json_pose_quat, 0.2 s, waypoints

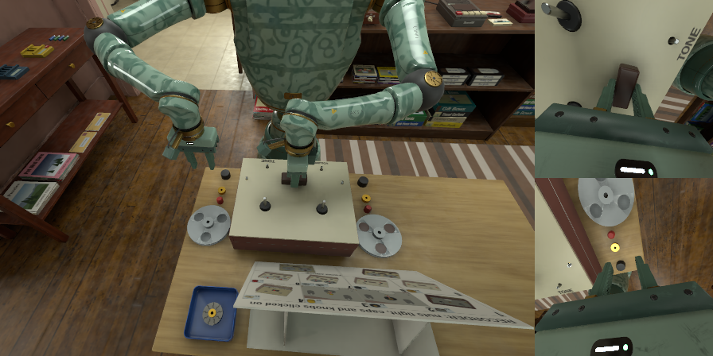R 453 -242 149, 0 0 -100, 0 -100 0, 40. L 460 15 116, 1 -1 -100, -100 -1 -1, 30. Base. Camera 877 -10 671, -59 -7 -80, -9 100 -3
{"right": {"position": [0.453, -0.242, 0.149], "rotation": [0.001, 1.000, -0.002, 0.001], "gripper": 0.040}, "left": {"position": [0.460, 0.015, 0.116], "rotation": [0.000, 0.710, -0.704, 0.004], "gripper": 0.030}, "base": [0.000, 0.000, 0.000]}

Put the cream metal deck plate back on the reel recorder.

{"left": {"position": [0.460, 0.015, 0.115], "gripper": 0.050}}
